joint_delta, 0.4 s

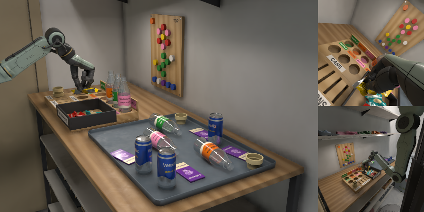R joints 44 -5 126 10 -87 -15, 412 -253 126, -4 1 -100, 89 -45 -4, 0, tips 19 46 150, 31 59 150, 8 60 151, -13 52 67. Torso joints 693. Base. Camera -825 -1163 523, 87 38 -31, 40 -92 0

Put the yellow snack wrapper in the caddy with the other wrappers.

R648467421598589332500t502520492i498492497m499490495r500500500
